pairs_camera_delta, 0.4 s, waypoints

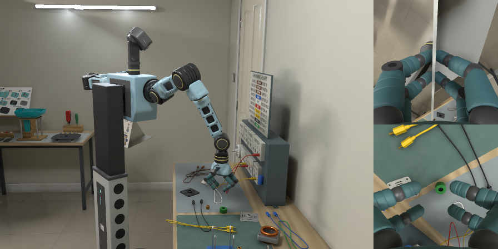R 147 286 1437, 0 97 24, -87 -11 47, 32, tips 19 -24 109, 19 24 110, -19 24 109, -19 -24 109. L -435 -136 2326, -21 98 5, 77 13 62, 0, tips 18 4 129, 19 -9 129, -19 -9 130, -19 3 129. Base. Camera 713, 1 -98 -21

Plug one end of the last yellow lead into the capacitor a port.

R: position x=+10 y=+13 z=-60 rotation rx=+0.5 ry=+46.5 rz=+8.3 index index_x=+0 index_y=+0 index_z=+0 middle middle_x=+0 middle_y=+0 middle_z=+0 ring ring_x=+0 ring_y=+0 ring_z=+0 | L: position x=+0 y=-1 z=+0 rotation rx=+0.2 ry=+0.0 rz=+0.1 thumb thumb_x=+0 thumb_y=-18 thumb_z=-11 index index_x=-1 index_y=+32 index_z=-24 middle middle_x=-1 middle_y=+38 middle_z=-32 ring ring_x=-1 ring_y=-34 ring_z=-28 | base forward=+0 left=+0 turn_left=+0.0
